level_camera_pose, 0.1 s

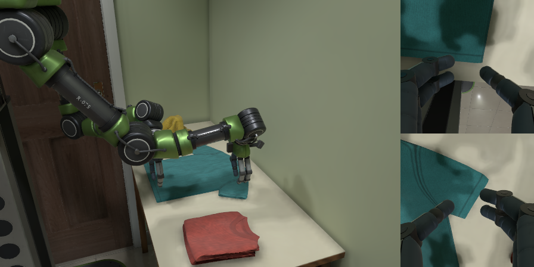R 125 571 942, 0 100 0, 32 0 -95, 32, tips 0 -25 145, 12 24 146, -12 24 146. L -157 573 932, 0 100 0, 32 0 -95, 31, tips 0 25 146, 12 -24 146, -12 -24 146. Base. Camera 649, -1 40 92, 100 2 0
R531643485500600500532500405032t500500500i500500500m500500500 L461643483500600500532500405031t500500500i500500500m500500500 B500500500

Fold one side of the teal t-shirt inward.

R531644485500600500532500405032 L461644483500600500532500405032i500499500m500499500
